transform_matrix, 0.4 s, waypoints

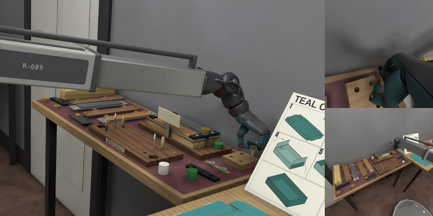R 919 26 46, 0 0 -100, 83 -55 0, 6, tips 18 30 104, 18 66 105, 6 36 87, -8 31 79, -18 32 70. Base. Camera 149 -1017 527, 38 88 -28, 92 -37 9
matrix: 0.551 0.834 -0.001 0.919 0.834 -0.551 -0.001 0.026 -0.001 0.000 -1.000 0.046; gripper: 0.006; thumb: 0.018 0.030 0.104; index: 0.018 0.066 0.105; middle: 0.006 0.036 0.087; ring: -0.008 0.031 0.079; little: -0.018 0.032 0.070
base: 0.000 0.000 0.000

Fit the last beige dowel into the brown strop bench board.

matrix: 0.551 0.835 0.000 0.918 0.835 -0.551 -0.001 0.026 -0.001 0.000 -1.000 0.036; thumb: 0.018 0.031 0.104; ring: -0.009 0.031 0.077; little: -0.018 0.033 0.071
